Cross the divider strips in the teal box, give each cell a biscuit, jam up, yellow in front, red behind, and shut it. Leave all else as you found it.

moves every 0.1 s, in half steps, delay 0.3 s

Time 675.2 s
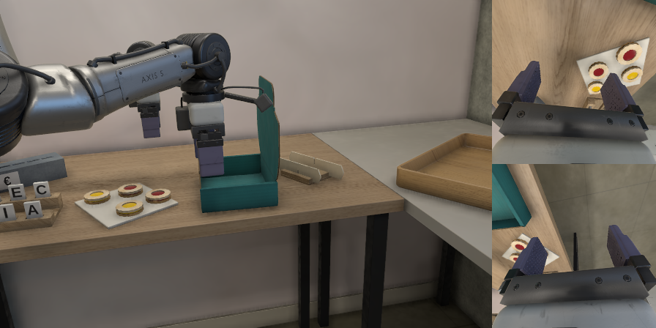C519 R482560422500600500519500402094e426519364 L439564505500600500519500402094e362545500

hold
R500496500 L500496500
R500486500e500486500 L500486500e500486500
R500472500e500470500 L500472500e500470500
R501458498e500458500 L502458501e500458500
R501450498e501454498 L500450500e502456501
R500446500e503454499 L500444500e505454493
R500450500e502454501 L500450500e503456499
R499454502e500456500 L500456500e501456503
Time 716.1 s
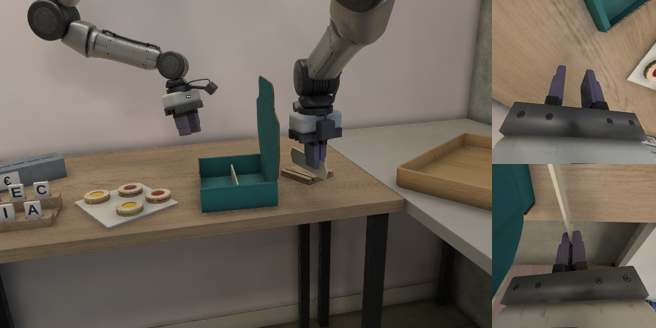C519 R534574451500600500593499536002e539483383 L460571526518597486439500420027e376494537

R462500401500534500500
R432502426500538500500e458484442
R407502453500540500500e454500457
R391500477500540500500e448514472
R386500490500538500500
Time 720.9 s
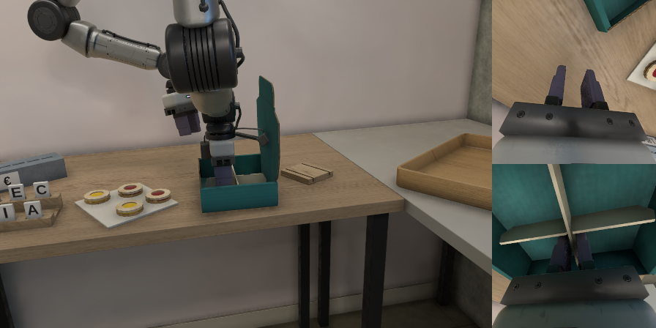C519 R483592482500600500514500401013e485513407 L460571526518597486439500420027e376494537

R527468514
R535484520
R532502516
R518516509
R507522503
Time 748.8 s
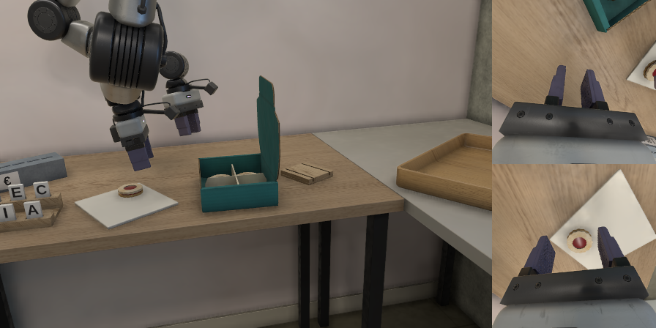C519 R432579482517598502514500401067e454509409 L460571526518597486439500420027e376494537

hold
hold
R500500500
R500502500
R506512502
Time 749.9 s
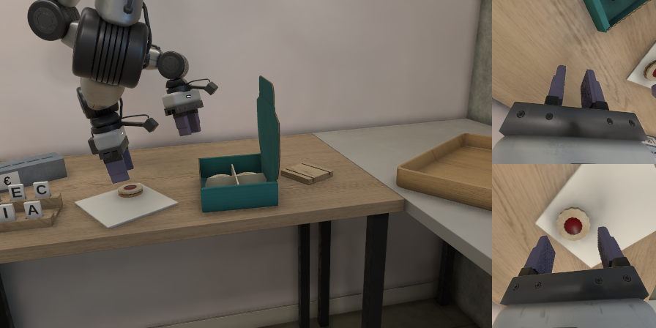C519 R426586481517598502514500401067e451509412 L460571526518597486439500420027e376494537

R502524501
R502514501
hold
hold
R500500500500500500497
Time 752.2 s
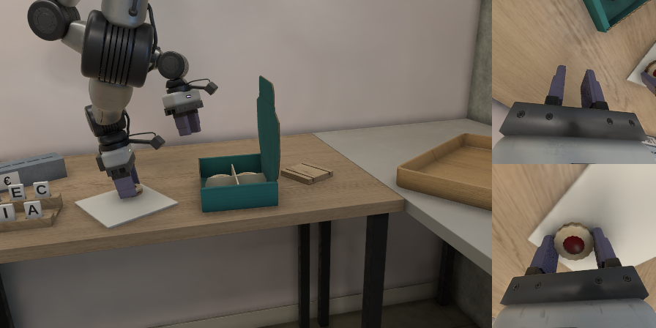C519 R428594481517598502514500401054e451509415 L460571526518597486439500420027e376494537

hold
hold
R500482500
R503462499
R514442497
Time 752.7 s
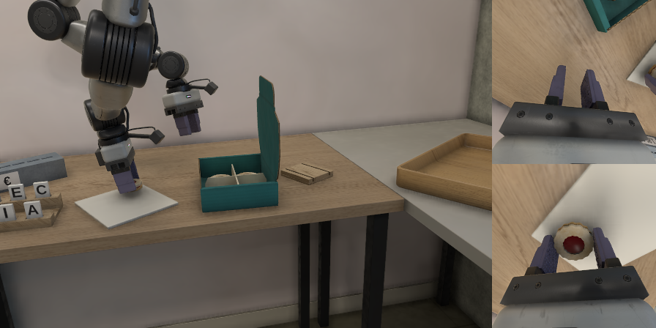C519 R428591481517598502513500401054e452509414 L460571526518597486439500420027e376494537

R532434495
R565446492e536506460
R592464487e556508463
R608478485e565508464
R607482487e563506468
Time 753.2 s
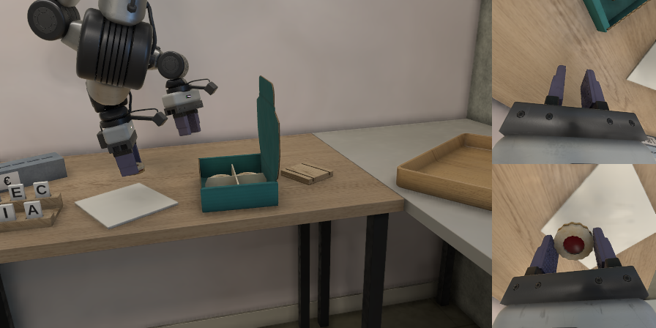C519 R434578480517599503514500401054e455509406 L459571526518597486439500420027e376494537

R607488487e564504471
R608492485e564502472
R608500485e564500477
R608506485e563498479
R609510487e564496483
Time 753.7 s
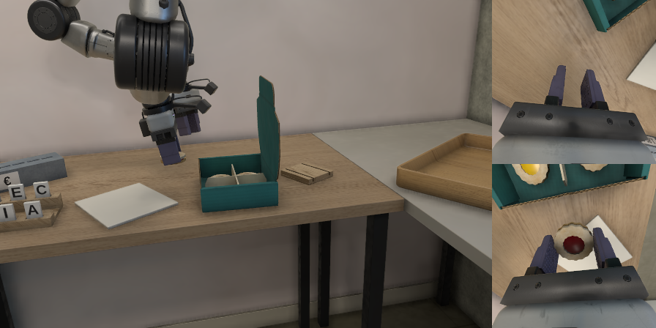C519 R461573477517599503514500401054e471511398 L460571526518597486439500420027e376494537

R607514487e561494484
R604516485e560492488
R599518486
R579514489
R554510492
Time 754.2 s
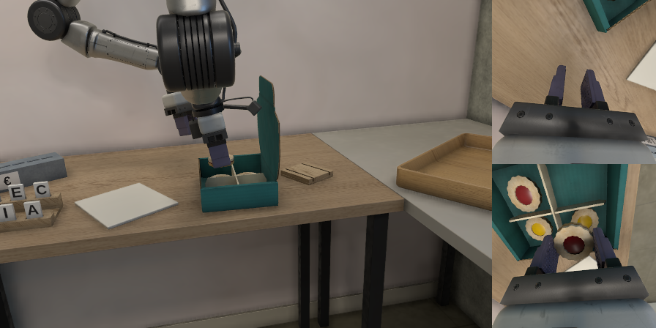C519 R489576473517599502514500401054e487510393 L460571526518597486439500420027e376494537

R527504497
hold
hold
hold
R498516499
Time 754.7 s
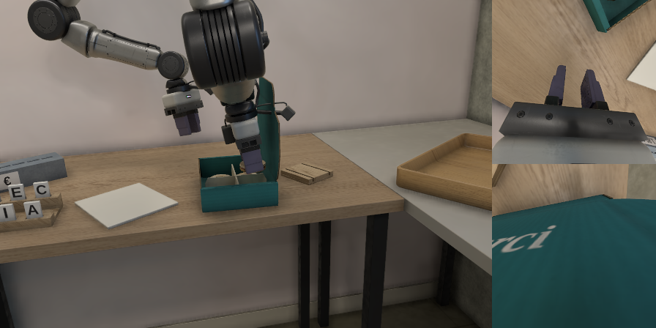C519 R501578472517599502514500401054e494508392 L460571526518597486439500420027e376494537

R500532500
R500550500
R500556500
R500554500e501506520
R500544500
R500532500
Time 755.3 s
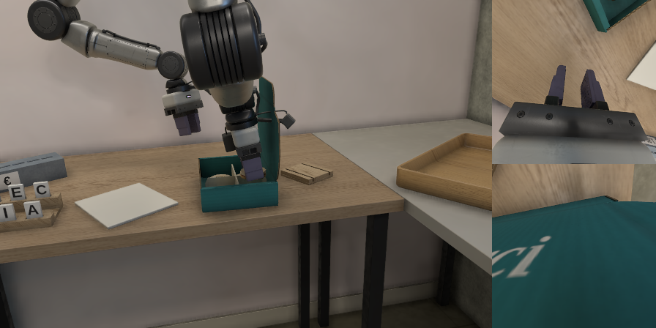C519 R501586472517598502514500401054e492509395 L460571526518597486439500420027e376494537

R500522500500500500510
hold
hold
hold
hold
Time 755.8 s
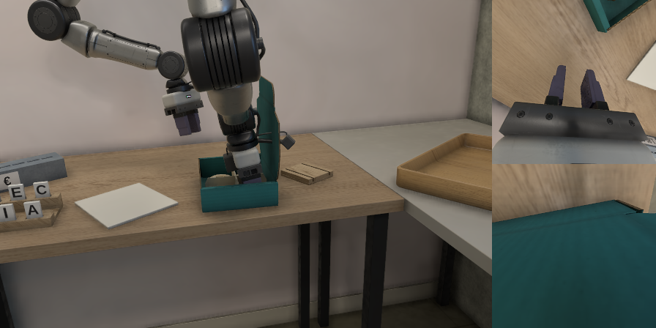C519 R501595472517598502513500401054e492510399 L460571526518597486439500420027e376494537

hold
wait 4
R502480501 L513488499500506500497
R502456501 L531472497500516500500
R500428500500498500500 L557452496500526500500
R498412495500494500460e514488463 L572438495500536500500
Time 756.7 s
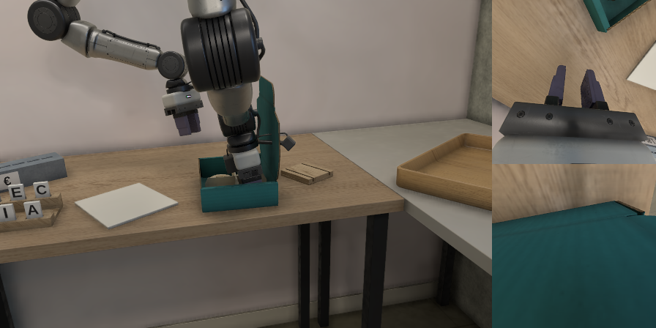C519 R501595472517598502514500401064e492510399 L460571526518597486439500420027e376494537

R489406479500476500500e527478446 L583430495500540500500
R480404463501456498500e536470432 L588432494500544500500
R473404447501442498500e542460422 L593438492500546500500
R468404443501436498500e546454421 L595444492500548500500
R474410443501432498500 L599452492499548502500
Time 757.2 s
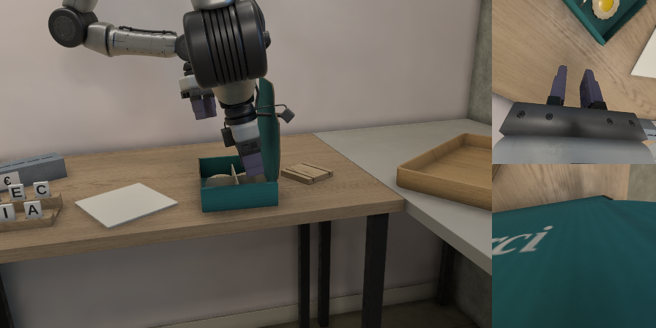C519 R500577470517598504520500402060e495508390 L474559525514597483422500437024e388499545

R482418446501432498500 L596462493499546502500
R502432456502430501500 L579470495498538499500
R520446465502430501500 L555480497498528499500
R539462476503430499500 L526490499500514500500
R552474481503432499500
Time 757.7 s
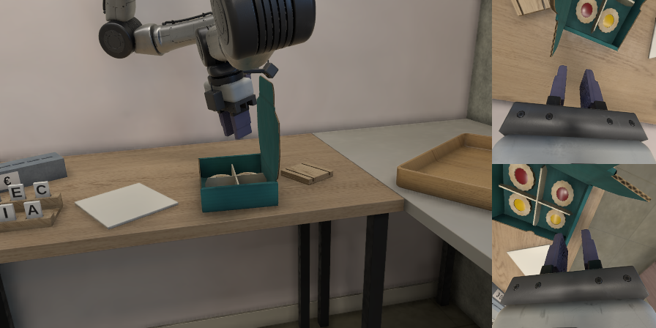C519 R494552455514598514573500431024e510493369 L500545523505598478403500477024e422507556

R565484486502432501500e580436485 L500500500500500500500
R570490490502432501500e576436492
R567492493503440499500
R551494494503454499500
R529498496500474500500
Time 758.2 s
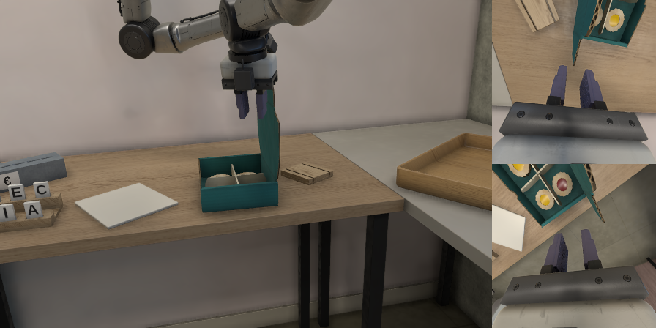C519 R506544450502598521599501486024e529478364 L505543523503597477401500487024e427508557

R511498500500490500500
hold
R498500499500500500500
R500504500500500500492 L498504499500500500493
R500516504 L500516496e495504490
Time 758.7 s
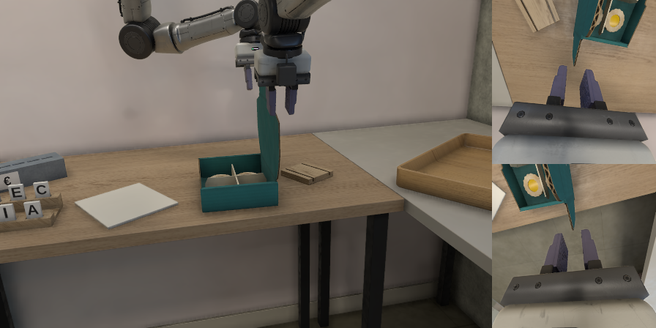C519 R515543449497597523599500514024e534472363 L505543523503597477401500487024e426508557

R498528506 L498528493e495504485
R497536507 L502536490
R497540509 L502540490
R498536510 L502538490
R500530506 L498530493
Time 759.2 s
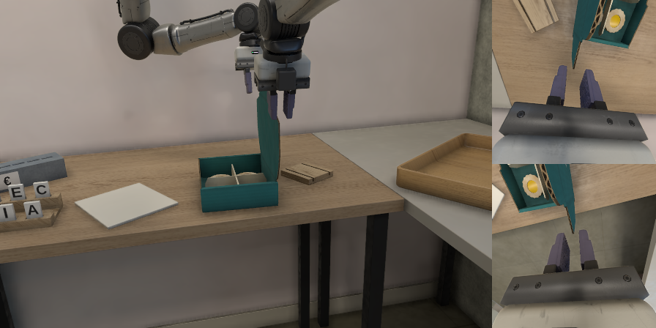C519 R515547450496597522599500514016e533474365 L505547522503597477401500487018e426508555

R501518503 L500516496
R499506502 L500506500
hold
R500498500500500500484 L500500500500500500484
R500500500
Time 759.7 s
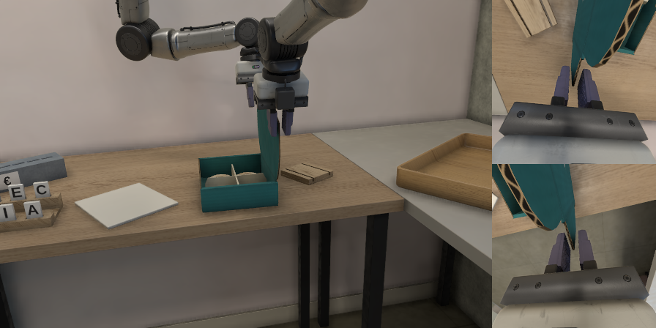C519 R515554451496597523599500514016e532477367 L505554520503597478401500487017e426509554

hold
hold
hold
hold
hold
hold
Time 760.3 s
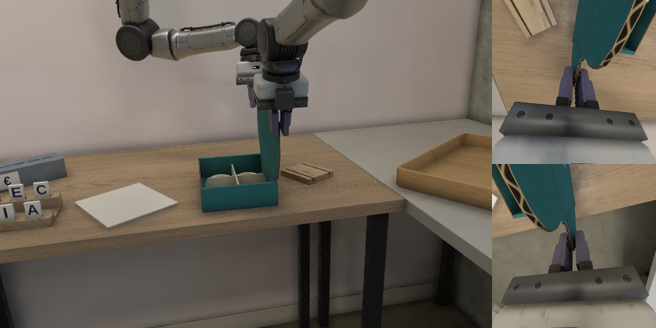C519 R515554451496597522599500514005e532477367 L505554520503597478401500487004e426509554

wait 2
R496500499500512500500 L496500500500488500500
R492500499500526500500 L492500499500476500500
R483500500500544500500 L484500496500458500500
R478500501500556500500 L481500493500444500500e453508448
R475500504499564502500 L478500490500434500500
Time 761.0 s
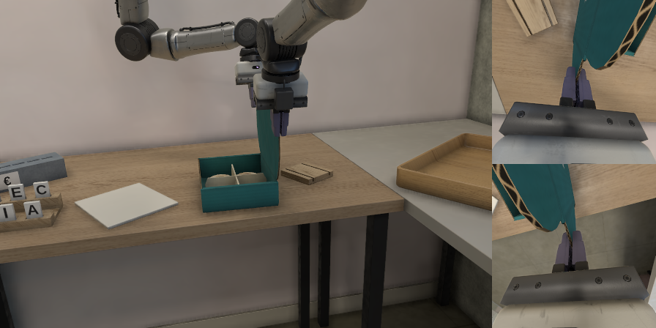C519 R514554451499597523600500506002e530479367 L504554520505597478402500479002e424509552

R476500506499566502500e456534505 L480500486500432500500
R479500511500566500500e456536509 L482500485500434500500
R481500512500566500500e452538514 L485500484500434500500
R482500515500566500500e449540517 L485500482500434500500
R481502516500566500500e447540523 L486500480501434498500
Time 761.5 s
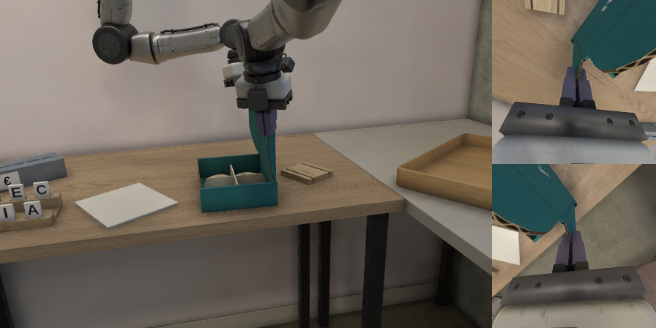C519 R509554453510597520589500454002e519486366 L500554517515597483427500431002e412510537

R478504519502566494500 L483504477499434491500
R470508519504566484500 L477506475497434484500
R460514517510566474500 L467514473498436471500
R453520517513562466500e399540531 L461520473497438463500
R455526513515550461500e408530530 L458526476494450457500
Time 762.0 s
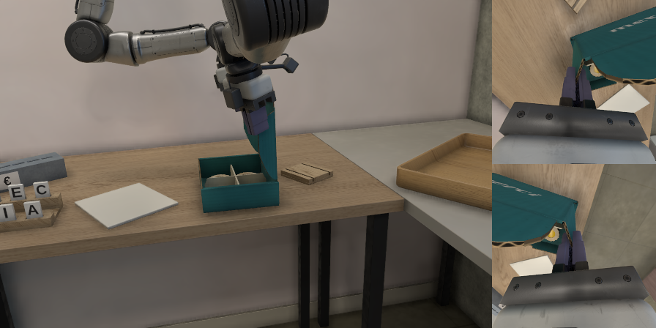C519 R504554456522597513553499415002e508495370 L496554513525597494472501404002e404509519

R457528507515534461500e423522525 L461528483495466456500
R463532501511518459500e439514520 L464532489499482457500
R465534498507506458500e453512519 L466534494503494458500
R470536495505500457500e462510522 L468536494505500457500
R472538496505500459500e464512527 L471538498505500457500
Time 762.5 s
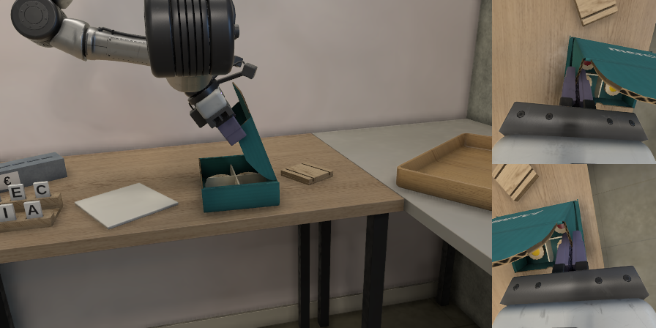C519 R493560459559580507511501401002e482504378 L486560507559580509516499401002e383494497

R474538497506500460500e468512535 L474540497505500459500
R478540496506500460500 L478540496504500461500
R484532498504502467500 L484534498503500469500
R490522498502502477500 L492524499501500479514
R496512499502500488500 L496512500500500489500
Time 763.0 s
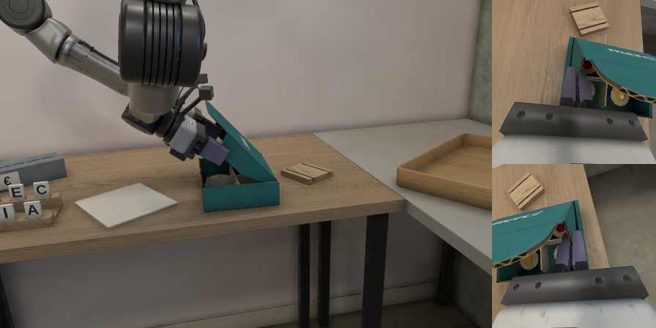C519 R485570458584553511512503401002e473507386 L479570506585552512515498401002e381490492

R500504500501500496500
R501500498
L502500501499500502500
R500500500
L498498499
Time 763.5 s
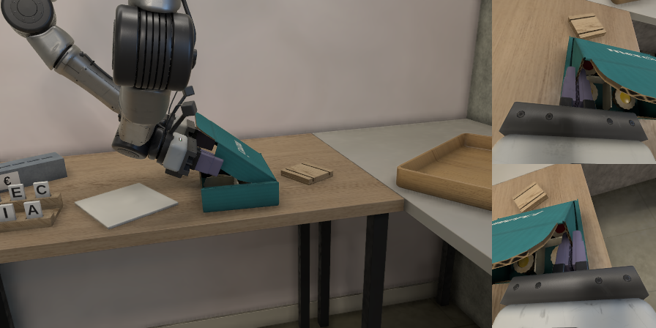C519 R484573458589543512512503401002e470508390 L477573506590542513515497401011e383491491

L484492496
L468484499501500503500
L460470517505504510500
L463458542509510521500
L486452567515516535500
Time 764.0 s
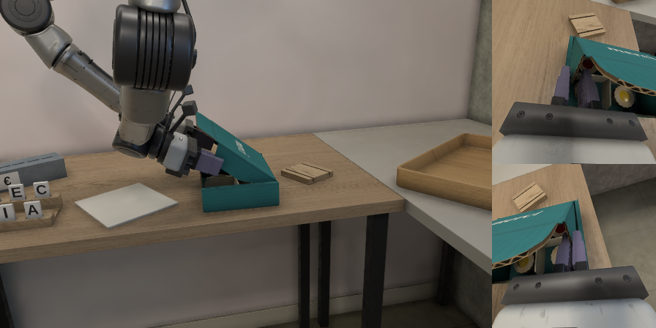C519 R484573458589543512512503401002e470508390 L476572505589543513515497401016e382491491

L510454576517522545540
L533460559519530552540e490526671
L541470532518536556540
L549478501516542559540
L552484487515548563540
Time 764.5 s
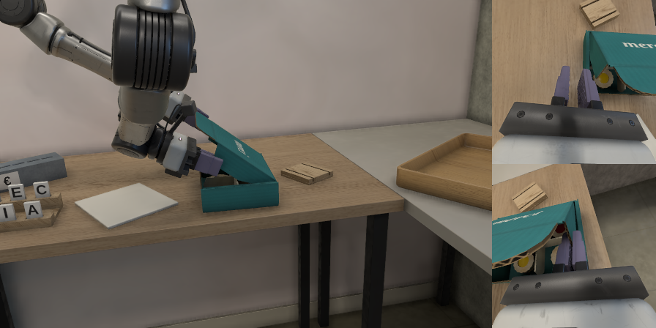C519 R484573458589543512512503401002e470508390 L473561520573568507498512401016e369488518

L555486478514550565540
L558486475512552564540
L557492466509552563540e661564509
L555502461502554563539e664552490
L553516445492554561500
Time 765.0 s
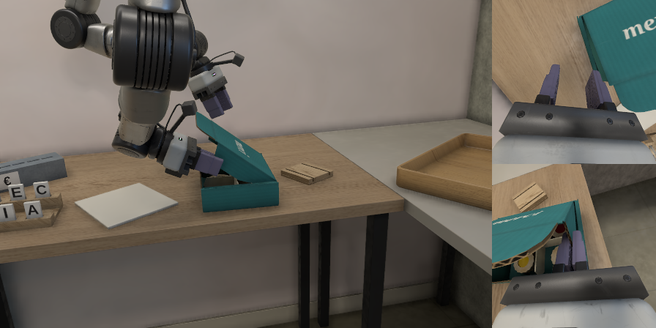C519 R484573458589543512512503401002e470508390 L486556517528596497451511413051e395504544

L552530436485554558500
L547542426478554558500
L544546421475552557500
L539546423473548550500
L536540432475542544500
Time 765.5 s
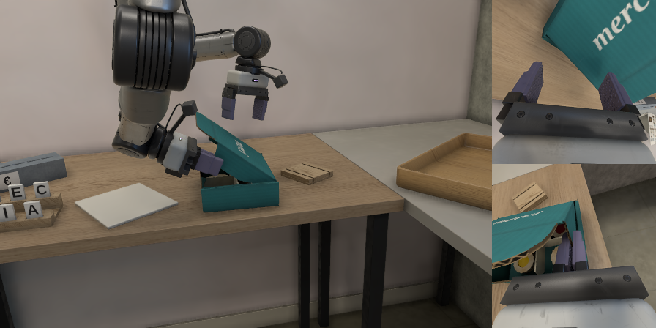C519 R484573458589543512512502401002e470508390 L498561504473596490420471447090e435512539

L529536445479536539500
L525528456484530532500
L516520470490522522500
L507510486494510511500
hold
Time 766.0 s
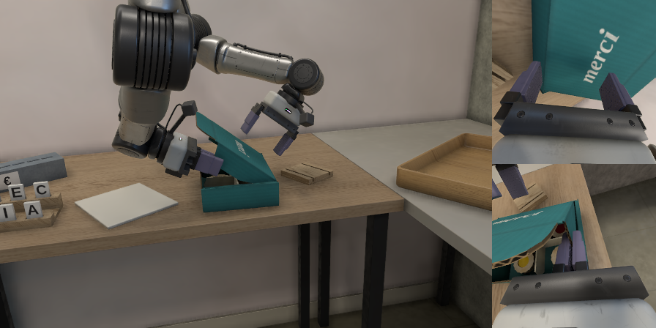C519 R484573458589543511512502401002e470508390 L507571487435575489427434486090e468506523

hold
hold
L491510501
L483520500
L477526500
